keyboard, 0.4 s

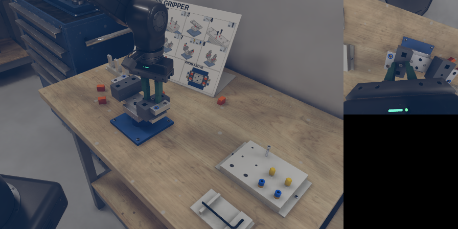R -57 444 632, 0 100 0, -90 0 43, 26. Base. Camera 1386, 0 63 78, 100 1 0

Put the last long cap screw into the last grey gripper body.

> d9 r17 s4 q3
